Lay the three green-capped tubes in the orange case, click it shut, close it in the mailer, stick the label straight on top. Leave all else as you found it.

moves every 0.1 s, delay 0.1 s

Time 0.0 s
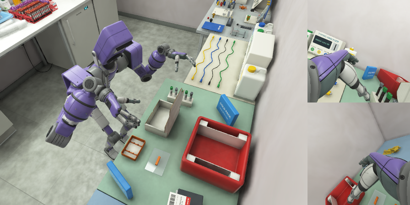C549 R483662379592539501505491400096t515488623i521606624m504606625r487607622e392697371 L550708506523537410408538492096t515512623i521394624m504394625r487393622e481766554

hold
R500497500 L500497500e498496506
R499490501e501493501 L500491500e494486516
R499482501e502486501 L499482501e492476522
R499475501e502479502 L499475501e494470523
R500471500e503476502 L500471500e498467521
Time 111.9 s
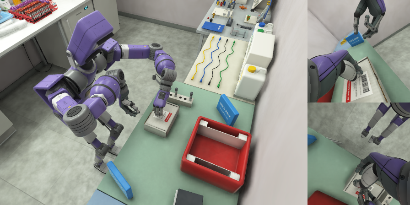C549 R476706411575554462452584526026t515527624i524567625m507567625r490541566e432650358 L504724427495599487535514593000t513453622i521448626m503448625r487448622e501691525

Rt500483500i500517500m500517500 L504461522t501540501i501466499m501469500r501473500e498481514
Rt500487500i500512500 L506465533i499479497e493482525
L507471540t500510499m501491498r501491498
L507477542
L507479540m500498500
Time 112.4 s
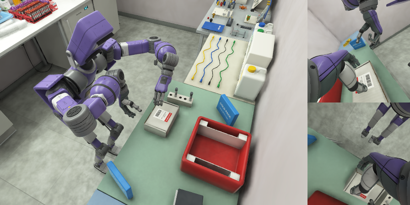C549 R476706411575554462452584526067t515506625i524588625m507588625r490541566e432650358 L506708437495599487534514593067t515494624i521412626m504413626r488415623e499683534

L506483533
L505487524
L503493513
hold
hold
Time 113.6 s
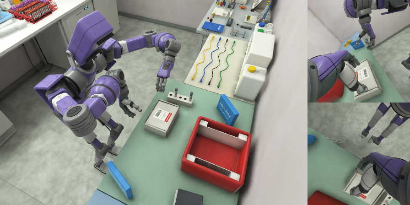C549 R476706411575554462452584526070t515504624i524589625m507589625r490541566e432650358 L510698454495599487535514593070t515496624i521410625m504410625r488410621e494681543

done
